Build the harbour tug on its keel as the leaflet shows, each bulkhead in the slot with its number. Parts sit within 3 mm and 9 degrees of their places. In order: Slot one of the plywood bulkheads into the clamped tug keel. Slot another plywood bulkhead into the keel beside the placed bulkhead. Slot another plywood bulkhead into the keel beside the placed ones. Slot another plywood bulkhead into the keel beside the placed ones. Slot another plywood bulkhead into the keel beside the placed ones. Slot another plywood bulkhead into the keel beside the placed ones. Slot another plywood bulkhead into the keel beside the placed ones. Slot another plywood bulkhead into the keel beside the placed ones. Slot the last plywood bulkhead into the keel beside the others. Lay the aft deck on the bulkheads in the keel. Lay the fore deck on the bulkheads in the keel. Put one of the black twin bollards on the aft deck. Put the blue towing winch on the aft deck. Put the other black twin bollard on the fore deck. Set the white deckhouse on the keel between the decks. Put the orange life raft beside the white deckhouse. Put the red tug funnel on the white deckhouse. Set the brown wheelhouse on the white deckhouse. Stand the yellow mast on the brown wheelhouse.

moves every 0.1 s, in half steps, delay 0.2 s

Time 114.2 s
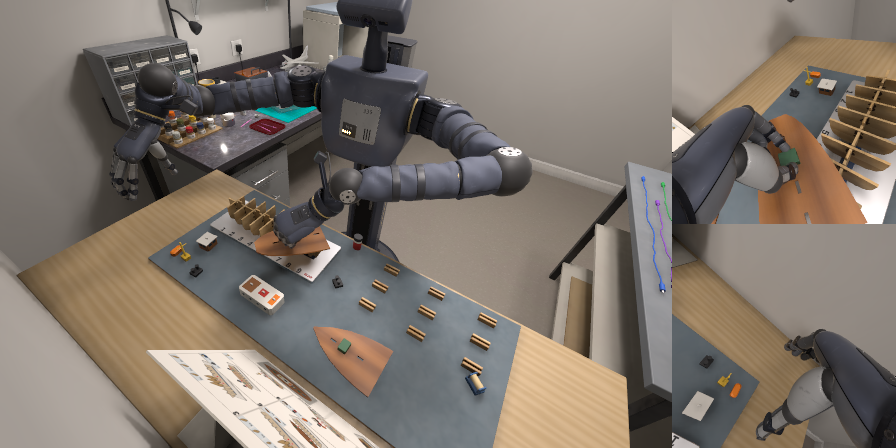C542 R394608400500600500455500411096t515488623i521606624m504606625r487607622l472604602e394596492 L472632388488594532594500534006t515469624i515439625m507455562r490458556l478458551e583577381

L412500599500564502500e376536515
L415502598502564502500e369538528
L423506589500558500500e376530540
L434512575500550500500e389526547
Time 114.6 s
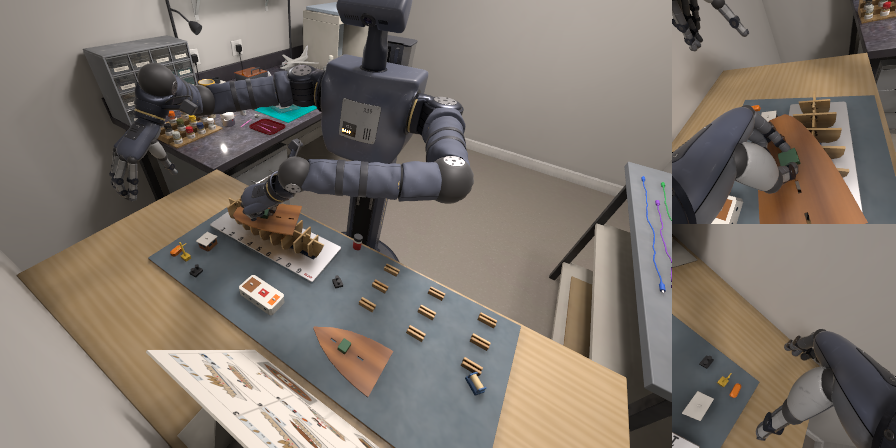C542 R394608400500600500455500411096t515488623i521606624m504606625r487607622l472604602e394596493 L451632411507594534598500480006t515469624i515439625m507455562r490458556l478458551e550586384

L453512553500534502500
L472512533500520502500
L491506514500510502500
hold
